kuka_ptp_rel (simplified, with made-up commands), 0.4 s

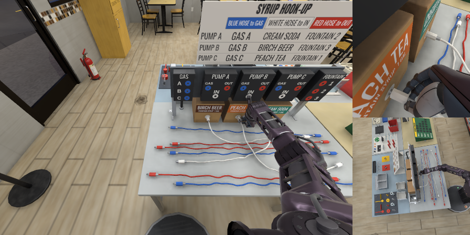R joints 42 47 -39 53 42 -63 110, 566 -460 60, 46 33 -82, -12 -90 -43, 4, tips 8 32 103, 21 51 105, 6 47 106, -8 35 47, -18 34 43. Torso joints 722. Base. Head -9 49. Camera 126 -16 661, 65 -10 -75, -15 -99 0

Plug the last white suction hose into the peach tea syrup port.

PTP_REL {A1 -0.04, A2 0.05, A3 0.03, A4 0.02, A5 0.06, A6 0.03, A7 -0.03}
GRIP(9.6)
SET_thumb({thumb_x -8.5, thumb_y -35.6, thumb_z 18.2})
SET_index({index_x 4.4, index_y 19.5, index_z 7.3})
SET_middle({middle_x 3.1, middle_y 22.8, middle_z 12.7})
SET_ring({ring_x 0.1, ring_y -0.9, ring_z 0.3})
SET_little({little_x -0.4, little_y -0.8, little_z -0.2})
SET_base({forward -0.2, left 0.1, turn_left -0.05})
